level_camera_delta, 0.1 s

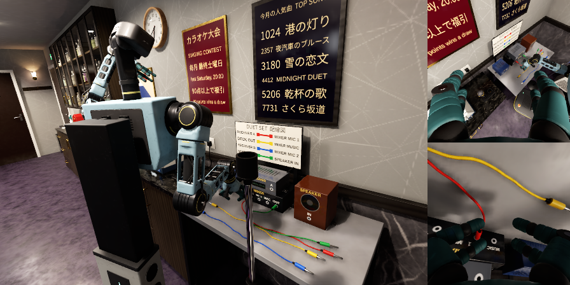R 61 590 983, 17 94 31, -92 4 39, 38, tips 19 -27 112, 19 27 112, -19 27 112, -19 -27 112. L -360 -46 1262, 75 66 1, 1 0 -100, 112, tips 19 66 131, 19 -66 131, -19 -66 131, -19 66 131. Base. Camera 651, -2 28 96, 100 8 0

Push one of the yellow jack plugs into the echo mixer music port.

R466494506506450487500t500500501i500500500m500500500r500500500 L502500501500500500500 B500500500
